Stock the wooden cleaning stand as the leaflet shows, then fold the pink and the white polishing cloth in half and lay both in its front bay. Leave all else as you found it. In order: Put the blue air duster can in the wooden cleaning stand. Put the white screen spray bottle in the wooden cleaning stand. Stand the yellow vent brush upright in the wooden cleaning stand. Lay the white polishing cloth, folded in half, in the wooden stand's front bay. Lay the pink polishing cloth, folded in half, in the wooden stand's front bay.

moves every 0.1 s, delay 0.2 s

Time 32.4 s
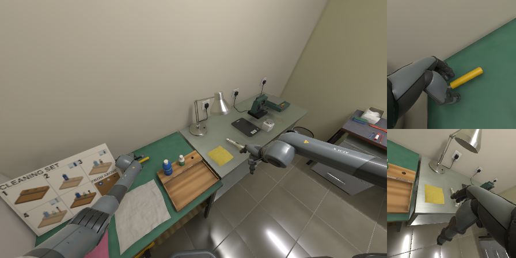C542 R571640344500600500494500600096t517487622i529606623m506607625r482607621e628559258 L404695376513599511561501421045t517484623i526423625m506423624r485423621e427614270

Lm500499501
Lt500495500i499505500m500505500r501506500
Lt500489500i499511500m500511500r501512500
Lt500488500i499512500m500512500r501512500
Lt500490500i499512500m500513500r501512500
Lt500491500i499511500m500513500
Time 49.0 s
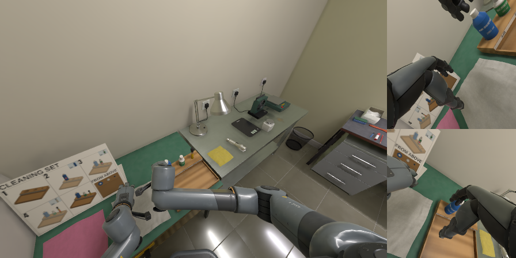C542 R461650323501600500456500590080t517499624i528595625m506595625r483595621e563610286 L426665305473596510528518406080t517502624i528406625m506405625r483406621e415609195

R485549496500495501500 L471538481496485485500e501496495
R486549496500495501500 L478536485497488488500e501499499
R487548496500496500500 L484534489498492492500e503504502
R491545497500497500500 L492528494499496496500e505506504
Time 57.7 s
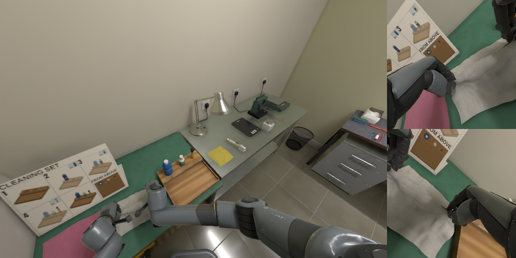C542 R449684319501600502444499583000t516547620i524558625m506557625r487551621e548615278 L411684295498600500555501417000t519453620i524442625m506446623r487449621e418606190

R500480500e504496507 L500480499
R500483500e503498505 L500482500
R500488500 L500488500
R500493500 L500494500
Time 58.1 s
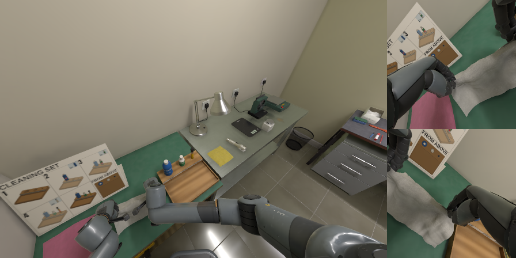C542 R449677319501600502444499583000t516547620i524558625m506557625r487550621e550614280 L411676295498600500555501417000t519453620i524442625m506446623r487449621e416604188

hold
hold
hold
hold
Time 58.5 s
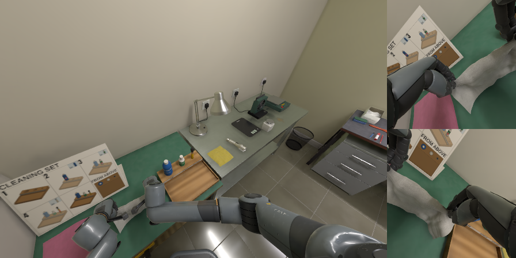C542 R449674319501600502444499583000t516547620i524558625m506557625r487550621e550614281 L411674295498600500555501417000t519453620i524442625m506446623r487449621e415603188

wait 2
R501489500499500500500 L501490501500500499500
R503478501498500501500 L503480501500500498500
R512471503 L512473502
R523469505 L523470505
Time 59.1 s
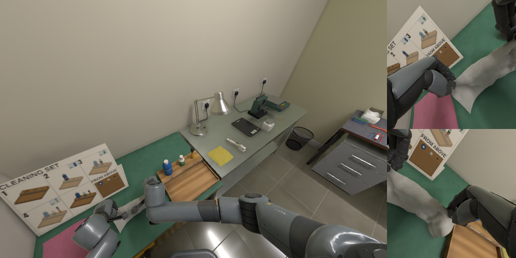C542 R449673319501600501444499583000t516547620i524558625m506557625r487550621e551613281 L412672295498600500555501417000t519453620i524442625m506446623r487449621e414602188

R534476508e533495507 L535476508500499500500e505510508
R543486510 L544486509
R546494511500499500500 L548494510
R546498511 L548498511
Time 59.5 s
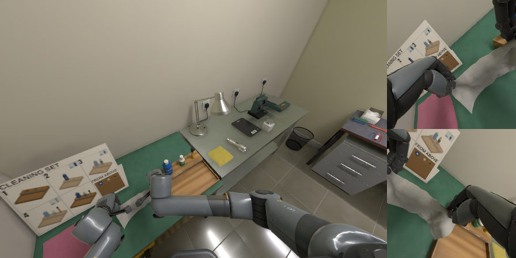C542 R458661321500600500444500583000t516547620i524558625m506557625r487550621e561612284 L421661297500600500556500417000t519453620i524442625m506446623r487449621e415604189

R546500511e541490496 L547500510500499500500e520521521
R546500511 L547500510e520520522
R547500511500499499500 L547500510e523519522
R547500511 L548500510e525517522
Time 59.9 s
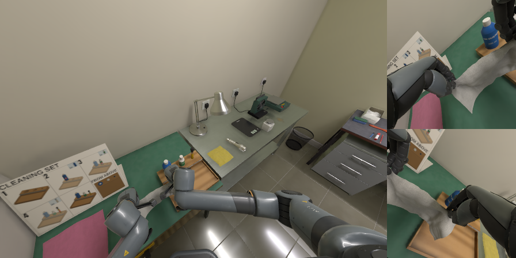C542 R478659326500600501443499582000t516547620i524558625m506557625r487550621e580609282 L441659301499600500557501418000t519453620i524442625m506446623r487449621e423613197

R546499511 L548500510500500499500e526515523
R546500511 L547499510e527513523
R547500512 L547499510e521511529
R546499511500499500500 L547499510500499499500e509510539
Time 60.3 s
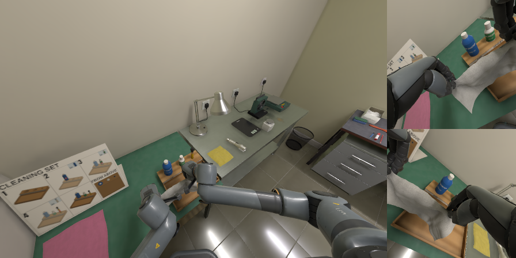C542 R499659331500600501443500582000t516547620i524558625m506557625r487550621e597602278 L462659306500600500557501418000t519453620i524442625m506446623r487449621e434621206

R545500511 L545500510e508508540
R542500511 L541500510e518506531
R533500508 L533500507e522503519
R522499505 L523500504500500500500e517501512
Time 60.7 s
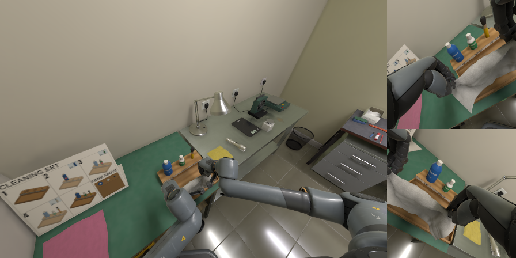C542 R519658336500600501442499581000t516547620i524558625m506557625r487550621e611591273 L483658310500600501558500419000t519453620i524442625m506446623r487449621e440625222

R511499502 L511499502
hold
hold
hold
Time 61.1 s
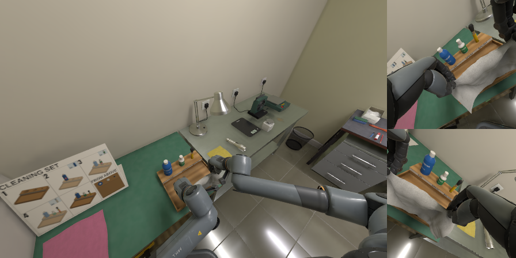C542 R530658339500600500442500581000t516547620i524558625m506557625r487550621e616585271 L494658313500600500558500419000t519453620i524442625m506446623r487449621e447626228

hold
hold
hold
hold
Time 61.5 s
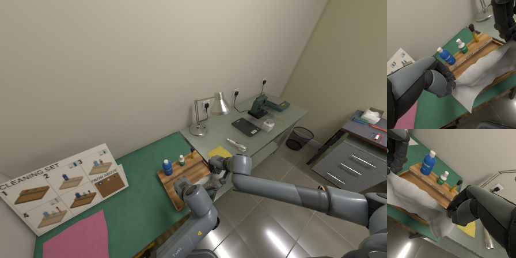C542 R530658339500600500442500581000t516547620i524558625m506557625r487550621e616585270 L494658313500600500558500419000t519453620i524442625m506446623r487449621e448626228

hold
hold
hold
hold
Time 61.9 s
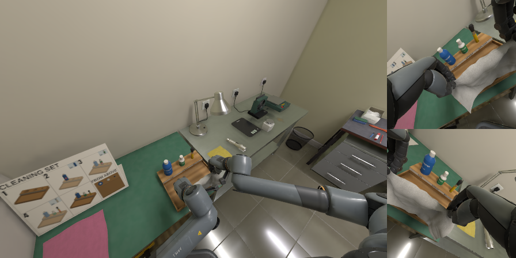C542 R530658339500600500442500581000t516547620i524558625m506557625r487550621e616585271 L494658313500600500558500419000t519453620i524442625m506446623r487449621e447626228

hold
hold
hold
hold
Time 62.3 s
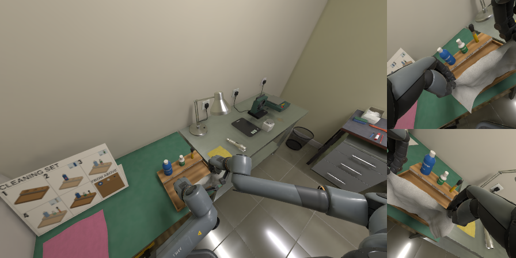C542 R530658339500600500442500581000t516547620i524558625m506557625r487550621e616585271 L494658313500600500558500419000t519453620i524442625m506446623r487449621e447626228

hold
hold
hold
hold
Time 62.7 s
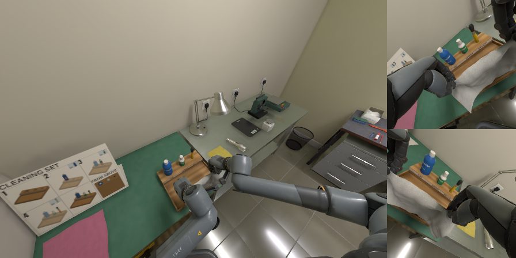C542 R530658339500600500442500581000t516547620i524558625m506557625r487550621e616585271 L494658313500600500558500419000t519453620i524442625m506446623r487449621e447626228

hold
hold
hold
R500509500 L500509499
R500519500 L500519500
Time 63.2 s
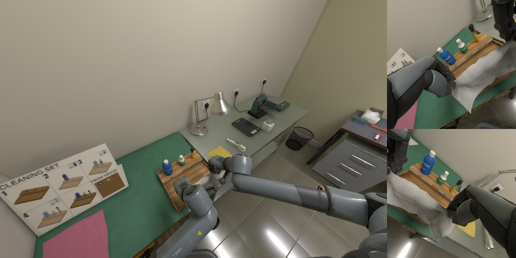C542 R530658339500600500442500581000t516547620i524558625m506557625r487550621e616585271 L494658313500600500558500419000t519453620i524442625m506446623r487449621e447626228

R498527503 L498527503e493500504
R495530507 L495530507e484500515
R491530513 L491530513e478499523
R488528518 L487527518e481498524
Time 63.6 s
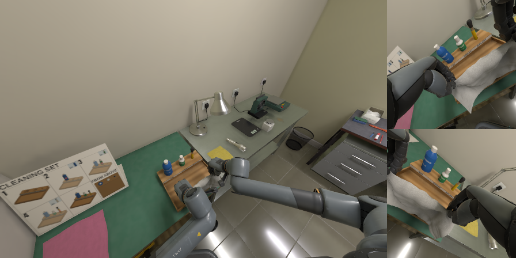C542 R530666339500600500442500581000t516547620i524558625m506557625r487550621e614589271 L493666313500600500558500419000t519453620i524442625m506446623r487449621e446626228

R485525520 L484525521e485497521
R484521521 L484522522e490498517
R484519521 L484519521e494498514
R485518521 L485517520
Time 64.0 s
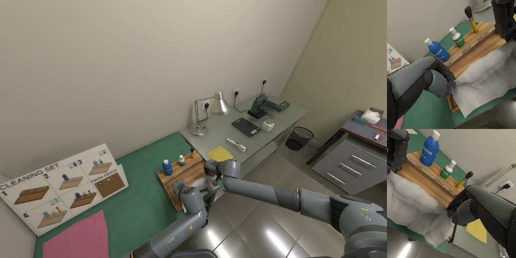C542 R526677345500600500442500581000t516547620i524558625m506557625r487550621e605597275 L490677319500600500558500419000t519453620i524442625m506446623r487449621e438625237

R486515520 L486515520
R487513519 L486514519500499500500
R488510516 L488511516
R491508512 L491508512
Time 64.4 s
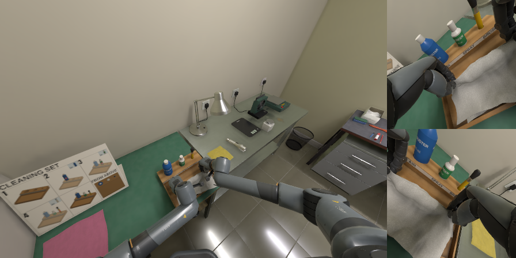C542 R518687355500600500442500581000t516547620i524558625m506557625r487550621e594602281 L482686329500600500558500419000t519453620i524442625m506446623r487449621e436625243

R496504507 L495504506
R499501502
hold
hold
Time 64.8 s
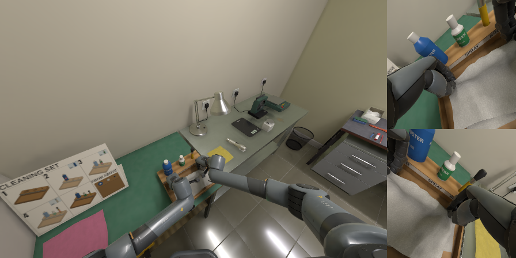C542 R514690361500600500442500581000t516547620i524558625m506557625r487550621e587604285 L478690335500600500559500419000t519453620i524442625m506446623r487449621e436624246

hold
hold
Rt504518490i499483492m500491495r500503500
Rt502497500i500497498m500501498r499511500
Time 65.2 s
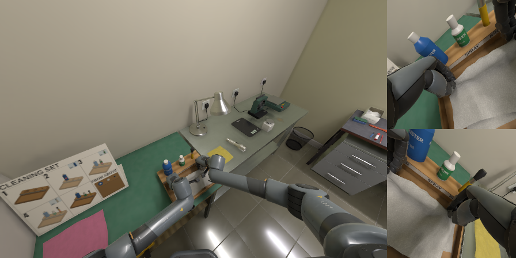C542 R514690361500600500442500581000t516547620i524558625m506557625r487550621e586604285 L478690335500600500559500419000t519453620i524442625m506447623r487449621e436624247

Rt501482504i501507500m500508500r499515500
Rt501479504i501509500m500509500
Rt500480504i501510501r499507500
Rt500492501i500504500
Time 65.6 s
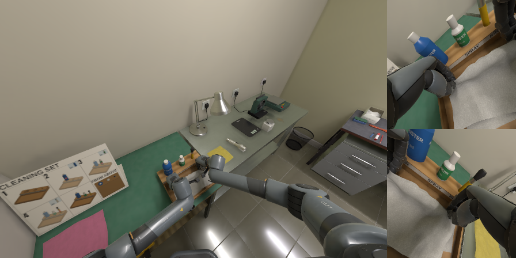C542 R514690361500600500442500581000t517543620i525558624m506559624r486559621e586604285 L478690335500600500559500419000t519453620i524442625m506446623r487449621e436624246

Rt500499500
R500499499i500499500
R500494499
R500488500
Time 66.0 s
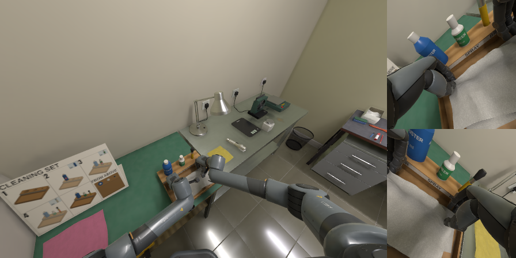C542 R514690361500600500442500581024t517526624i525566625m506566625r486566621e587604285 L478690335500600500559500419000t519453620i524442625m506446623r487449621e436624246

R501479499
R502475495
R508482485
R514492475
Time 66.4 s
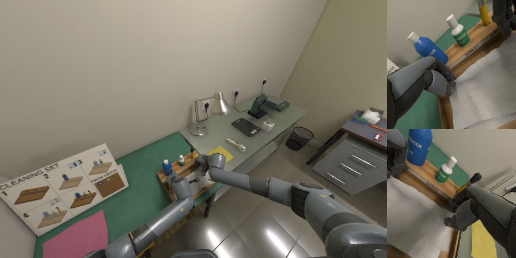C542 R514685360500600501442500581022t517527623i525566625m506567625r486566621e590602285 L478690335500600500559500419000t519453620i524442625m506446623r487449621e436624246

R514498476
R509501484
R504501492
hold
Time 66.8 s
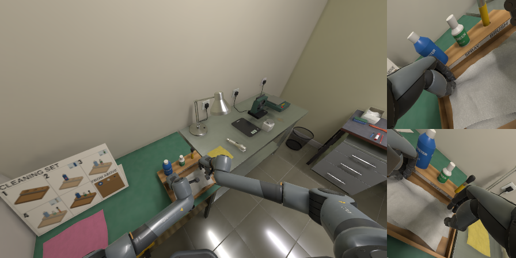C542 R519680352500600501442500581022t517527623i525566625m506567625r486566621e598600279 L478690335500600500559500419000t519453620i524442625m506446623r487449621e436624247

hold
hold
R500502499t500502500i500497500m500497500r500496500
R500509499t500504500i500495500m500494500r501494500
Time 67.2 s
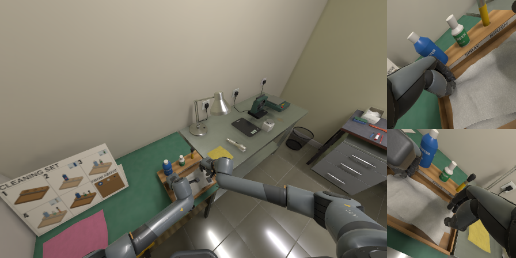C542 R520680350500600501442500581022t517527623i525566625m506567625r486566621e600600277 L478690335500600500559500419000t519453620i524442625m506446623r487449621e436624246

R500516498t500504500i499495500
R500521498t500504500i499494500m500494500r501494500
R501523498t500504500i499494500m500494500r501494500
R500518498t499504500i499494500m500494500r501494500
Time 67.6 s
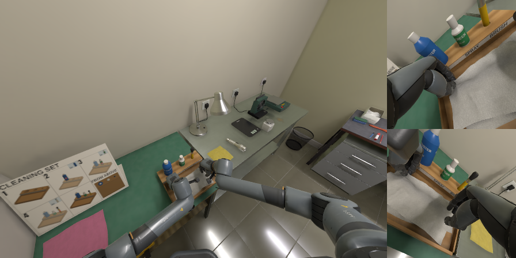C542 R520683350500600500442500581017t517530623i525563625m506563625r486562621e598602277 L478690335500600500559500419000t519453620i524442625m506446623r487449621e436624247

R500512499t499504500i499494500m500494500r501494499
R500508499t500504500i499494499m500494499
R500507500t500504500
R500504500t500505500i500498500
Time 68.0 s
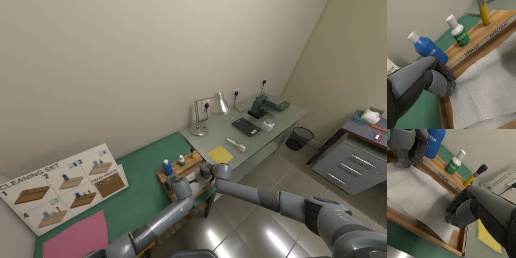C542 R520692349500600500442500581004t517535624i524555625m506555625r487554621e595606275 L478690335500600500559500419000t519453620i524442625m506446623r487449621e436624246

Rt500505500r500499500
Rt500504499i500498499m500499500
Rt502516494i499490496m500495498
R500500500t504529486i499482492m500491496
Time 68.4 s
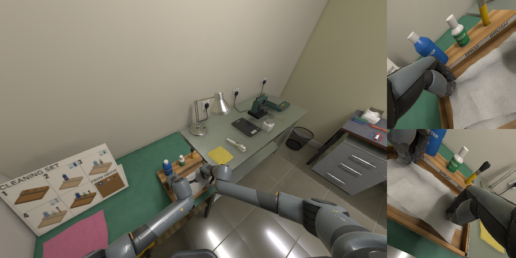C542 R520694349500600500442500581000t517539624i524552625m506551624r487552621e594607275 L478690335500600500559500419000t519453620i524442625m506446623r487449621e436624246

Rt503522491i499487495m500494497
R500501500t502512495i499492496m500497498
R500502500t501502499i500497499m500500499
R500502500t501499499i500499499m500501500
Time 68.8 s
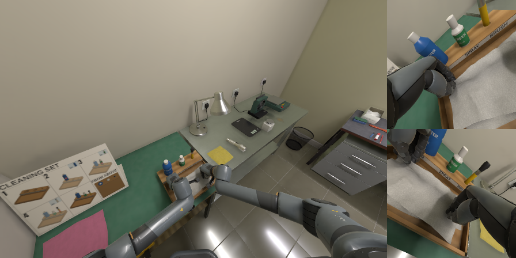C542 R520694349500600500442500581000t516543623i524551625m506550624r487551621e594607275 L478690335500600500559500419000t519453620i524442625m506446623r487449621e436624246

hold
R500501500t501508497i499494498m500497500r500496500
Rt503523490i499485494m500492497
Rt506536480i498477489m500488494
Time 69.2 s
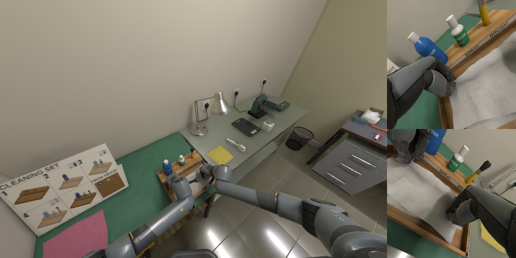C542 R520694349500600500442500581000t516541622i524551624m506551624r487551621e593607275 L478690335500600500559500419000t519453620i524442625m506446623r487449621e436624246

Rt507536479i498477488
Ri498477487m500488493
R500501500
R500502500
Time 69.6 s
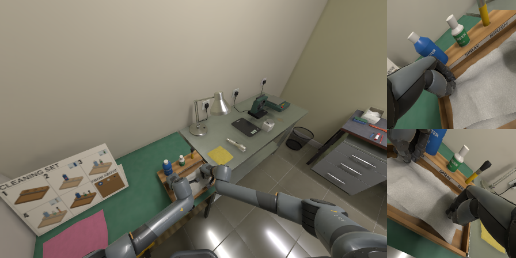C542 R520694349500600501442500581000t515545621i524550624m506550624r487547621e593607275 L478690335500600500559500419000t519453620i524442625m506446623r487449621e436624246

Rt508533480i498477488
hold
L500500501
hold
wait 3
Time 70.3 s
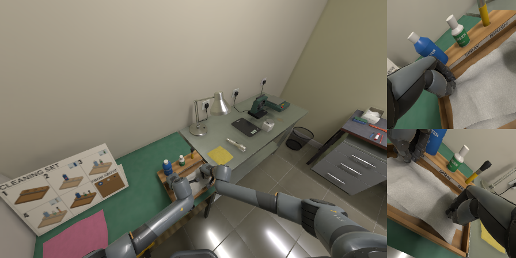C542 R520695349500600501442500581000t515545621i524549624m506550624r487547621e593607275 L478690335500600500559500419000t519453620i524442625m506446623r487449621e436624247

hold
R499502503499499500500
R497502508499497500500 L500500500
R496501511500495500500
R496501513500495500500
R495501513500496500500
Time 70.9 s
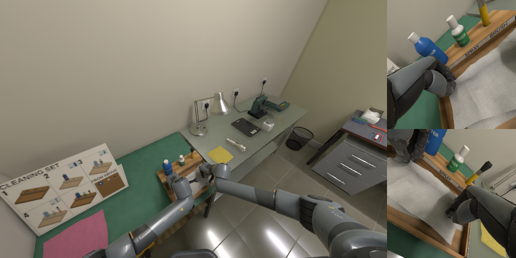C542 R519695352500600500439500579000t515545621i524549624m506550624r487547621e592606278 L478690335500600500559500419000t519453620i524442625m506446623r487449621e436624247

R495501512500496500500
R497501508500496500500
R499501504
hold
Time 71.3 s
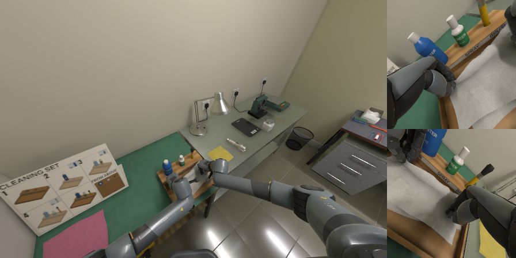C542 R518695357501600500434500575000t515546621i524549624m506550624r487547621e590603284 L478690335500600500559500419000t519453620i524442625m506447623r487449621e436624247

hold
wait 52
R502501496500502500500 L499500502
R503501491500504500500 L497500503
R504501489500505500500 L497500503
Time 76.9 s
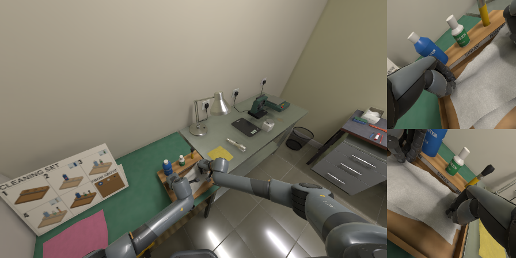C542 R517695357500600500433500574000t515546621i524549624m506550624r487547621e589603285 L478690335500600500559500419000t519453620i524442625m506447623r487449621e436624247

R504501490500505501500 L497500503
R503501494
hold
R500501499
